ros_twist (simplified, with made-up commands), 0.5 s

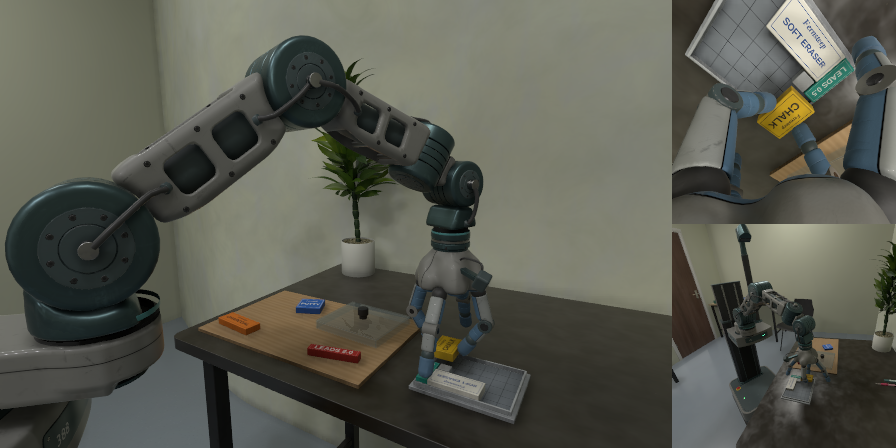R 698 54 48, 1 0 -100, -57 82 0, 33, tips 0 -25 157, 97 0 156, 0 27 157, -97 0 156. Camera 313 -456 355, 35 92 -17, 93 -36 -2

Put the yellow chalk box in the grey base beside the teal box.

twist: {linear: {x: 0.002, y: -0.001, z: -0.017}, angular: {x: 0.00, y: 0.01, z: 0.00}}
gripper: {position: 0.018}
thumb: {thumb_x: 0.000, thumb_y: 0.000, thumb_z: 0.000}
index: {index_x: 0.000, index_y: 0.000, index_z: 0.000}
middle: {middle_x: 0.000, middle_y: 0.000, middle_z: 0.000}
ring: {ring_x: 0.000, ring_y: 0.000, ring_z: 0.000}
